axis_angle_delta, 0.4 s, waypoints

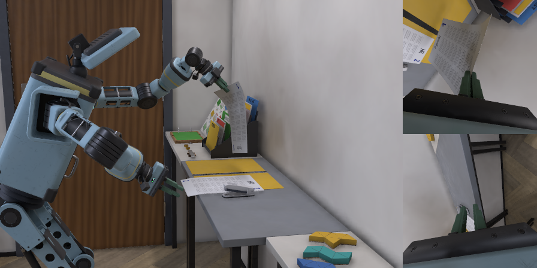R 455 -270 76, 86 1 -51, -51 1 -86, 16. L 737 200 383, 73 0 -69, 61 47 64, 2. Base. Camera 246 -1896 641, 17 96 -21, 98 -17 1

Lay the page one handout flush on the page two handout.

right position: 0.0 0.0 0.0
left position: 1.0 -4.2 0.3; rotation: -0.72 0.06 0.69 33.4; gripper: 0.3
